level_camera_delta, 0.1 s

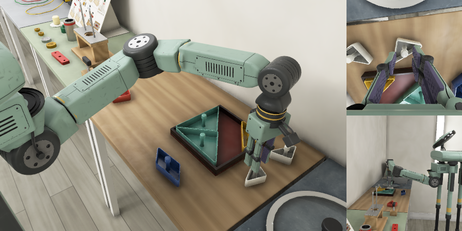R 216 559 523, 0 100 0, -88 0 -48, 32. Base. Camera 635, -1 62 78, 100 1 0

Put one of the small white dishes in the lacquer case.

R500515500 B500500500
